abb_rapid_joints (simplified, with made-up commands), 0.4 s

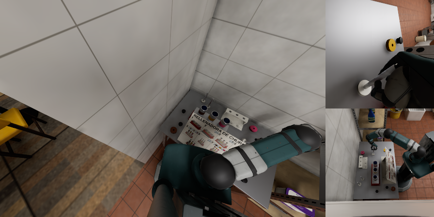R joints 58 77 58 74 121, 358 -438 75, 37 37 -85, -93 19 -32, 1, tips 18 34 106, 18 57 108, 6 44 67. Torso joints 755. Base. Camera 5 189 931, 49 12 -86, 24 -97 0
MoveAbsJ [58.1,76.9,58.0,74.4,121.2], v10, fine, tool0;
g_MoveTo 1.1;
Set_thumb [17.8,34.2,106.1];
Set_index [18.5,56.8,107.7];
Set_middle [6.2,43.7,66.9];
Set_torso [755.2];
Set_base [0.0,0.0,0.0];

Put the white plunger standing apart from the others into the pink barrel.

MoveAbsJ [56.5,76.6,58.5,76.1,132.4], v30, fine, tool0;
g_MoveTo 0.0;
Set_thumb [17.8,37.2,105.1];
Set_index [19.4,54.1,106.3];
Set_middle [6.1,43.8,66.6];
